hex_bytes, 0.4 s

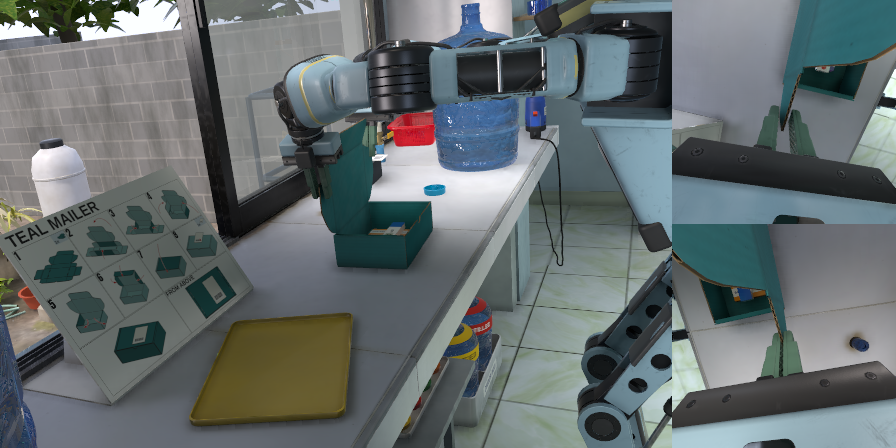R 44 336 1553, -10 96 -24, -94 -1 35, 2. L -68 342 1256, 9 97 23, 93 0 -36, 15. Base. Camera 524, -4 31 95, 99 11 0

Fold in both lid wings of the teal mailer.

800800800800800800FFB800800800800800800FF7800800800
